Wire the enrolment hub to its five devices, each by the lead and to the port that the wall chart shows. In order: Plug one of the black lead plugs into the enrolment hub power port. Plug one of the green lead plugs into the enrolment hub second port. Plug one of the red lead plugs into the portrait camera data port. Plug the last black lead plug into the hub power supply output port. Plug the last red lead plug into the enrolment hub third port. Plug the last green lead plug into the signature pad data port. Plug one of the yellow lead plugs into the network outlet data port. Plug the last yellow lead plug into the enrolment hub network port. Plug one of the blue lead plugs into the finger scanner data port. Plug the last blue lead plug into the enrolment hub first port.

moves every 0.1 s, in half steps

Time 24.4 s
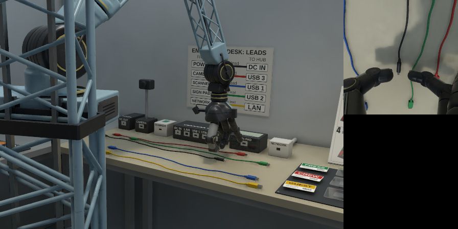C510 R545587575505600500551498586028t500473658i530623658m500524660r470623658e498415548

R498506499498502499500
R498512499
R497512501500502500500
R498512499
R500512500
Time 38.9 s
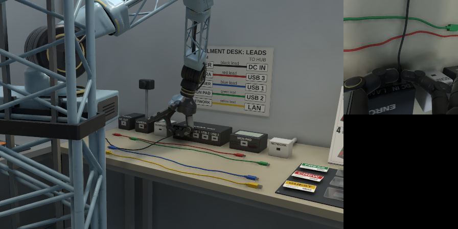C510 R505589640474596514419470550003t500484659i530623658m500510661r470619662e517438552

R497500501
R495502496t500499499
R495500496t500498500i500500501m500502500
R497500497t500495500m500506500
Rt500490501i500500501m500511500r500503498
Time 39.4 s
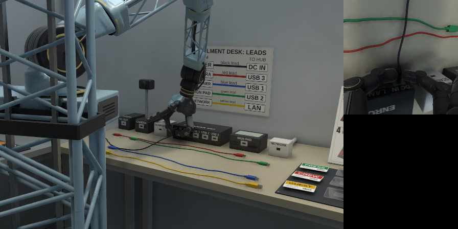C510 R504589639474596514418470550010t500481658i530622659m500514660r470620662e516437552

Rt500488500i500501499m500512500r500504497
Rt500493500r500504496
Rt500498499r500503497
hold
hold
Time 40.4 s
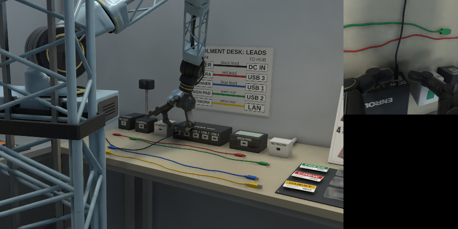C510 R503582638474596514418471548028t500473658i530624657m500524661r470624657e515433549

R508460471498474495500
R517474466499462493500
R523490462499452493500
R528500460499448493500
R527502462499446491500
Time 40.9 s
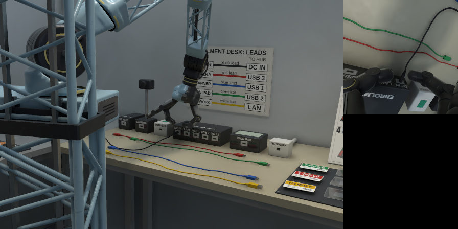C510 R509578628477597504403477512028t500473658i530624657m500524661r470624657e516429543

R527502462500446489500
R526502461502446490500
R528504460501448492500
R526506459503448493500
R526506461506448492500
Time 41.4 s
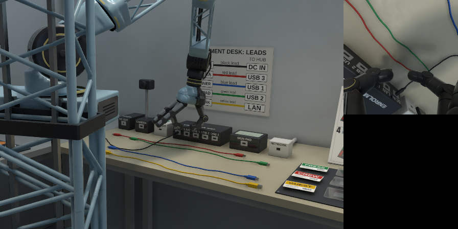C510 R517579617486599498408486463028t500473658i530624657m500524661r470624657e520429537

R526506459506448492500
R526508459505448493500
R528510460507448494500
R526510459507450494500
R523510462507454494500
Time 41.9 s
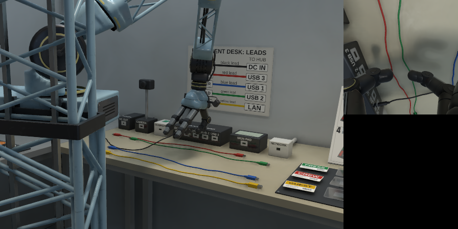C510 R524582606493600499435495424028t500473658i530624657m500524661r470624657e524429528

R521516466506462496500
R523526466504474500500
R519528471502486501500
R512524481
R504514491
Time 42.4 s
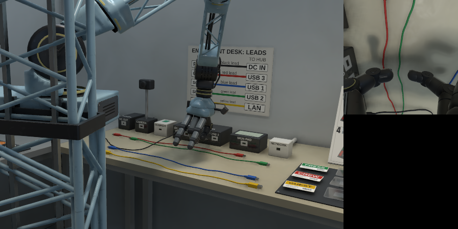C510 R529587600493600501449497414028t500473658i530624657m500524661r470624657e529432522

R502506496501500498500
hold
R497500501500500500500
hold
R500506500
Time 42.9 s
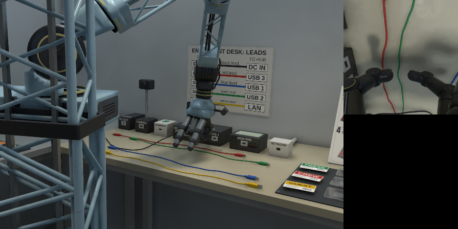C510 R529588599494600501449498414028t500473658i530624657m500524661r470624657e529432522

R500512500
R500522500
R500530500
R500532500
R500526500
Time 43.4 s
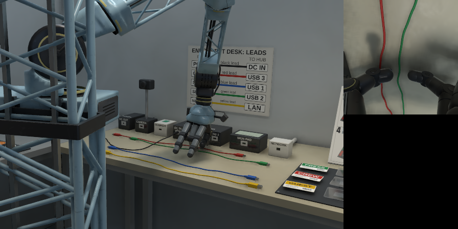C510 R529594599494600501449497414028t500473658i530624657m500524661r470624657e531436525

R499520497
R501514498
R500508500
Rt500500501
hold
Rt500500502
hold
Rt500504501m500497500
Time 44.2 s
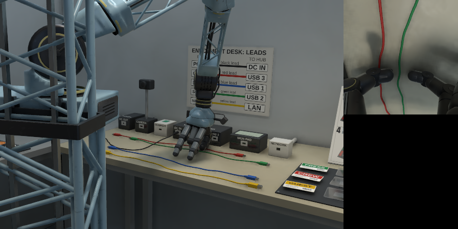C510 R529597600494600501449498414027t500474657i530624657m500524660r470624657e531437526

Rt500504501m500495500
hold
Rt500503501m500496501
Rm500496501
Rt500503501m500496501
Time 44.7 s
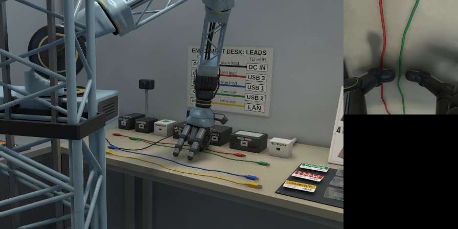C510 R529597600494600501449498414019t500477657i530624657m500519660r470624657e531437526

Rm500495500
Rt500504501m500495500
Rm500495500
Rt500504501m500495501
Rm500495501
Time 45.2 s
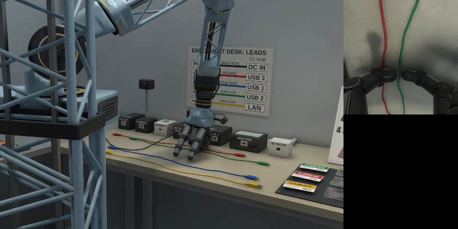C510 R529597600494600501449498414007t500481657i530624657m500512660r470624657e531437526

Rt500504500m500495500
Rm500495500
Rt500504500m500495500
Rt500504501m500496501
Rm500497501
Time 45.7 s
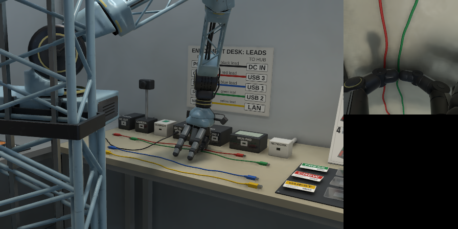C510 R529597599494600501449498414000t500485657i530624657m500505659r470624657e531437526

Rt500504501
Rt500503499i500499501m500494497
Rt500510494i500496504m500483489r500494505
Rt500516489i500493506m500474479r500493506
Rt500518488i500492507m500472477r500492506
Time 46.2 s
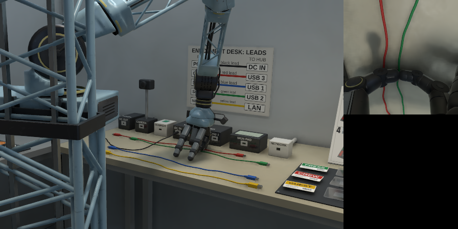C510 R529597600494600501449498414000t500486657i530621660m500505660r470620661e531437526

Ri500490508m500472478r500492506
Ri500491506r500492506
Ri500491506r500492505
Rt500518488i500492506m500472478r500492505
Ri500492506r500492505
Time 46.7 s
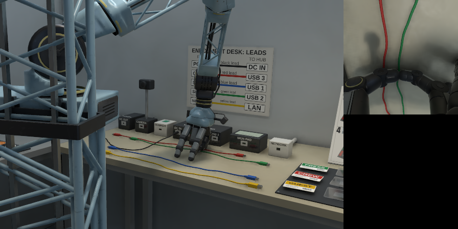C510 R529596599494600500449497414000t500486657i530615665m500505660r470611667e531438527

Rm500471477r500492505
Rr500492505
Rt500515491i500499501m500475481r500499501
Rt500500499i500512489m500499500r500515489
Rt500500499i500514487r500516488
Rt500501500i500515486m500499500r500516487
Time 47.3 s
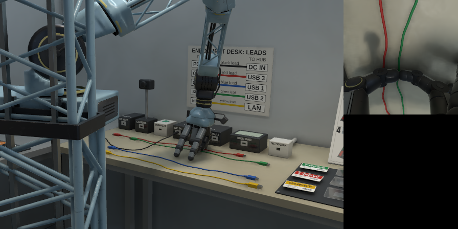C510 R529596599493600500449496414000t500486657i530619662m500505660r470616664e531438526

Rt500501500i500501499r500509491
Ri500494506r500503497
Ri500494506
Ri500496504r500502498
hold
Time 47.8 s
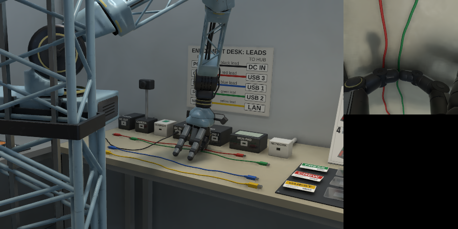C510 R529597599494600501449498414000t500486657i530623659m500505660r470625657e531437526

hold
R500500500
R499494497
R501490492i500503497
R503486484i500504497
R504486476i500504496
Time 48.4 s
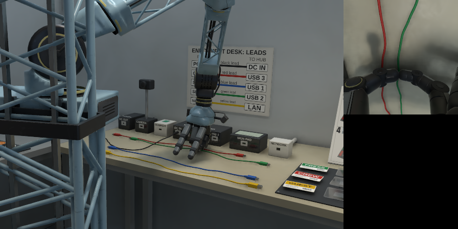C510 R529595598494600501449498414000t500485658i530622659m500505661r470625657e531435525

R505490474
R505492478
R505494485
R502496490i500501499
hold
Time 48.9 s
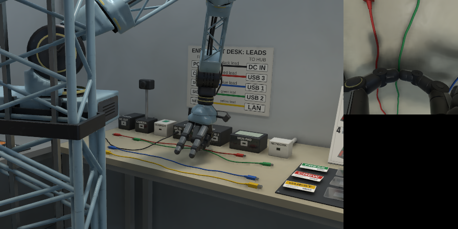C510 R530593593494600501449498414000t500485658i530625656m500505661r470625657e530433520

hold
hold
R499500491
R502500481
R505500467500502500500
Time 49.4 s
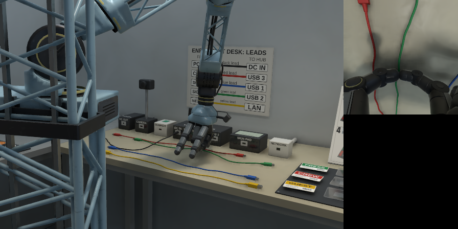C510 R530593591494600501449498414000t500485658i530626655m500505661r470625657e530432519

R509500458500504500500
R513500445500504500500
R513500436500504500500
R512500431499504502500
R512500431499506502500
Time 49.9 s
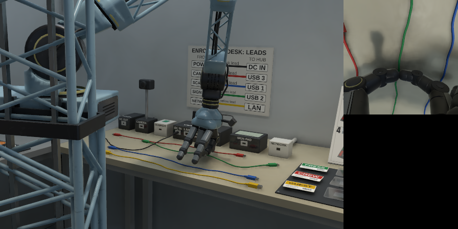C510 R534593574494600501446497416000t500485658i530626655m500505661r470625657e530429510

R514500432
R512500431500504500500
R512500431498504499500
R514500432498506499500
R514500432
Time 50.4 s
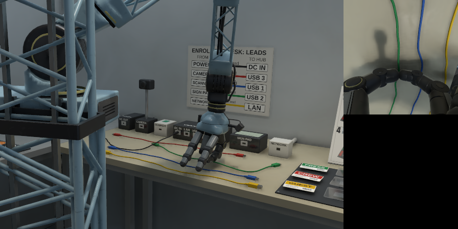C510 R537593558494600501442497418000t500485658i530626655m500505661r470625657e530425499

R513502434500504500500
R509504443
R506508455499502502500
R506508470
R505508478
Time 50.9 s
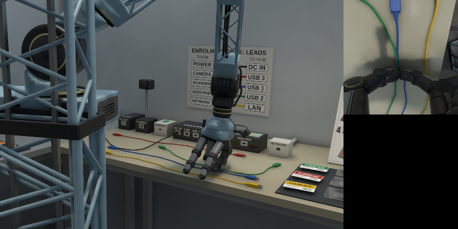C510 R540594544493600501441497420000t500485658i530626655m500505661r470625657e530424490

hold
hold
R500500500
hold
Rt500503500i500499501m500505499r500501499
R500498500t500499500m500510499
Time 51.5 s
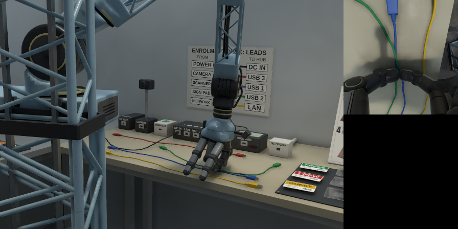C510 R540595543493600501441497420000t500486658i530626656m500507660r470625657e530424489

Rt500495500m500514499
R500498500t500491500i500499501m500512500r500501499
R500496500t500489500m500511500
R500494500t500491500
R500492500m500504500
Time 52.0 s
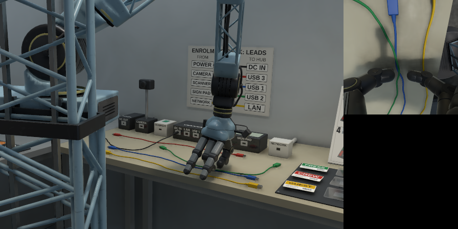C510 R540594543493600501441497420024t500476658i530625657m500523660r470624658e530423489

hold
hold
hold
hold
R500492500
R498482499
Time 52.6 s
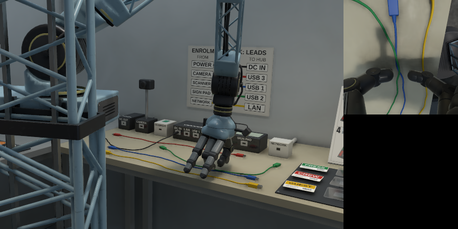C510 R540592543493600501441497420027t500474658i530625657m500524660r470624658e529423488

R497466503
R491456511500502500500
R475458533500506500500
R458466556500510500500
R444474578500514500500
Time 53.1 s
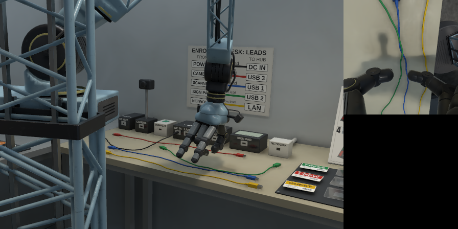C510 R535583550494600501437497422027t500474658i530625657m500524660r470624658e523416490

R437480586500514500500
R433484591500514500500
R433488591500514500500
R432494593499516502500
R433500591499516502500
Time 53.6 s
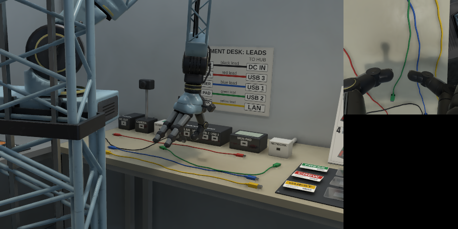C510 R515579576494600502426496433027t500474658i530625657m500524660r470624658e516412511

R433508591500516500500
R433510589502514501500
R437514586502512501500
R446516575500512500500
R456524562500508500500
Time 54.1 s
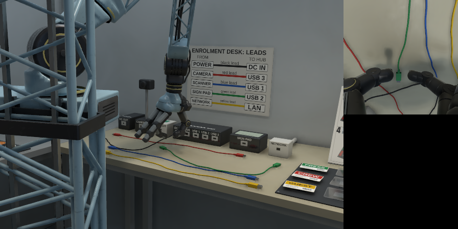C510 R499583597494600502418496443027t500474658i530625657m500524660r470624658e509415533

R466528544
R479524528
R487516516
R494508508
hold
